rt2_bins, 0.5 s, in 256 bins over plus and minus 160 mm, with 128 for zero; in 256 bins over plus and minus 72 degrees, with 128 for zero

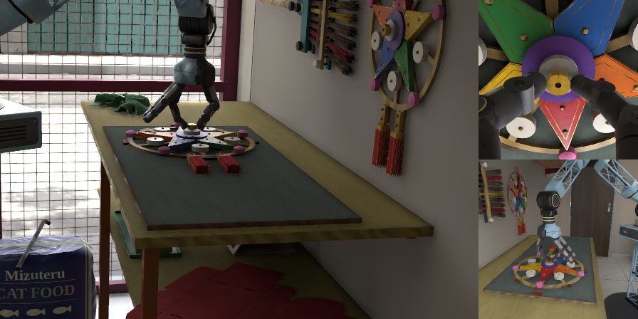R 729 46 74, 0 0 -100, -80 60 0, 23, tips 0 -24 176, 30 122 159, 0 22 179, -30 121 160. Base. Camera -670 -1577 517, 68 69 -25, 72 -69 5

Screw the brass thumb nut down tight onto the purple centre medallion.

0 128 128 126 128 128 106 249 128 143 121 128 117 137 128 107 118 128 117 137 128 128 128
